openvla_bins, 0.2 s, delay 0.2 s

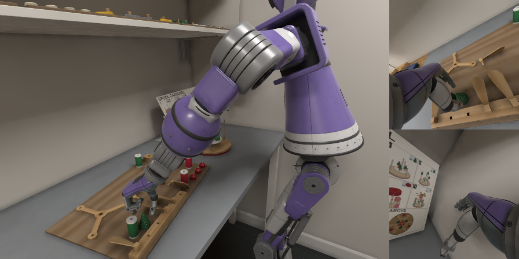R 198 -168 1455, -1 72 69, -13 -69 71, 96, tips 15 -12 123, 21 106 124, 4 106 125, -13 107 122. L -152 237 660, 4 94 33, 99 1 -16, 23, tips 15 -20 124, 15 -73 126, 6 -44 74, -10 -40 66. Base. Camera 501, -4 -94 -33

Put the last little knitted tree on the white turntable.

128 128 128 128 128 128 255 128 128 128 128 128 128 128 128 128 128 128 128 128 132 130 128 128 128 62 128 128 128 128 128 128 128 128 128 128 128 128 128 128 128
